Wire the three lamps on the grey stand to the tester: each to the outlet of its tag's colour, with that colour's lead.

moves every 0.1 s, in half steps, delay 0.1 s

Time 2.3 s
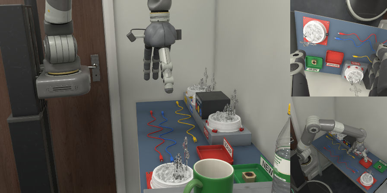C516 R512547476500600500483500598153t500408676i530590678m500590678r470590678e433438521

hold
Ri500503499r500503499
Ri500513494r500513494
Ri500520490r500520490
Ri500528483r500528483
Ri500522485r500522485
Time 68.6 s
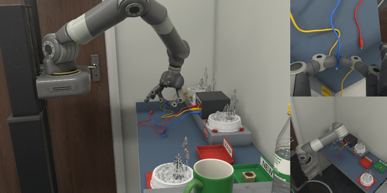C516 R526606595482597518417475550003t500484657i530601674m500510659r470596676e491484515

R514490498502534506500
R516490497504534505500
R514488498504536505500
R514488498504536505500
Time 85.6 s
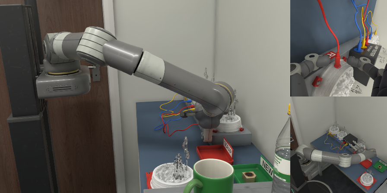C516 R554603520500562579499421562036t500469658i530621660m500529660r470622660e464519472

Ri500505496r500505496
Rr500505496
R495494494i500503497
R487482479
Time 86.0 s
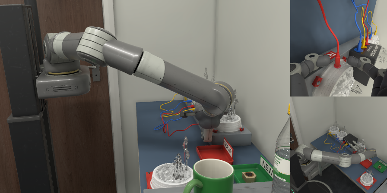C516 R553603520500562579499421562036t500469658i530625657m500529660r470623658e464519472

R472466474
R453452486497500500500
R435442502489500499500
R425436518479500500500
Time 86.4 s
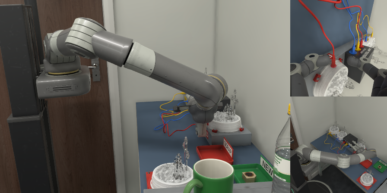C516 R546595516501563577499423563036t500469658i530625657m500529660r470624657e457512469

R422434526472500501500
R420434530466498501500
R420436530466498501500e435372544
R423436531469500501500
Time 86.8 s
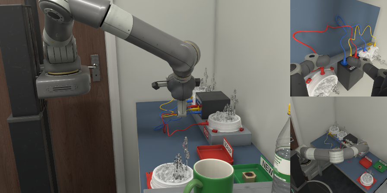C516 R528581521501579561499439579036t500469658i530625657m500529660r470624657e441485471

R435446526474500501500
R451460520480498502500
R472476511489498502500
R490490504496498501500
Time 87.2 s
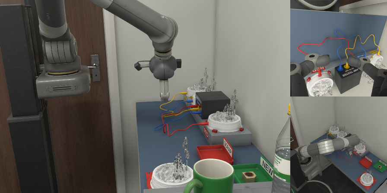C516 R515571526501589545499455589036t500469658i530625657m500529660r470625657e429462483

hold
hold
hold
hold
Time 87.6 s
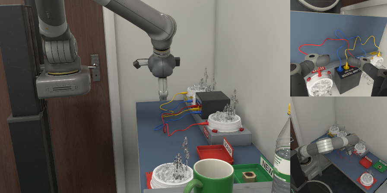C516 R514570526501590544499456590036t500469658i530625657m500529660r470624657e428460485

hold
hold
hold
hold
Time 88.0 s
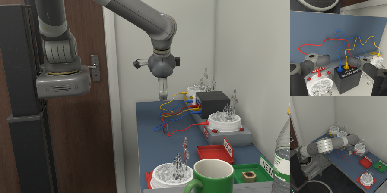C516 R514570526501590544498456590036t500469658i530625657m500529660r470624657e428460485

hold
hold
hold
hold
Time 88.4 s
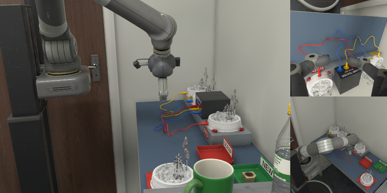C516 R514570526501590544498456590036t500469658i530625657m500529660r470624657e428460485

done
